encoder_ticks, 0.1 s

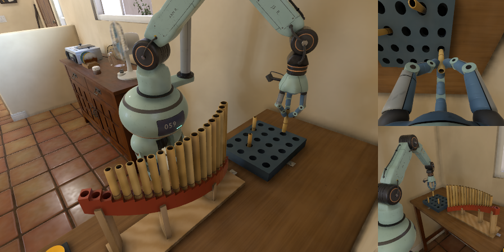R joints -30 34 95 -5 46 -31, 447 268 130, 0 0 -100, 43 91 0, 8, tips 0 -11 146, 11 7 146, -10 5 145. Torso joints 287. Base. Camera 780 -421 520, -69 50 -52, 62 79 -7
1704,2430,3128,1989,2568,1694,8,0,-11,146,11,7,146,-10,5,145,287,0,0,2048

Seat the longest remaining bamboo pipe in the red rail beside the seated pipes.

1717,2375,3152,1994,2599,1676,0,0,3,138,-8,-5,133,8,-5,133,287,0,0,2048
